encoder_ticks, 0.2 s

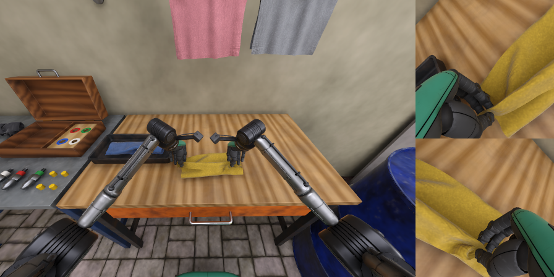R joints 38 22 -35 104 25 -96 34, 504 -103 850, -24 -1 -97, 97 8 -24, 0, tips 18 44 122, 24 58 126, 4 57 125, -13 52 122, -28 54 109. L joints 37 21 -32 104 24 -97 33, 503 108 854, -25 -1 -97, -97 6 24, 0, tips 16 -42 123, 22 -57 125, 4 -56 125, -13 -52 122, -27 -54 109. Torso joints 250. Base. Head 0 34. Camera 140 0 1310, 75 0 -66, 0 -100 0
2482,2296,1655,3227,2329,955,2431,0,18,44,122,24,58,126,4,57,125,-13,52,122,-28,54,109,2468,2284,1685,3234,2318,939,2421,0,16,-42,123,22,-57,125,4,-56,125,-13,-52,122,-27,-54,109,250,0,0,2048,2047,2440

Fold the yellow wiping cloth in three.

2497,2285,1655,3183,2337,962,2417,0,19,70,108,20,39,118,5,49,121,-13,53,122,-28,54,109,2487,2268,1682,3183,2326,943,2408,0,19,-70,108,20,-40,118,5,-49,121,-13,-52,122,-27,-54,109,250,0,0,2048,2047,2440
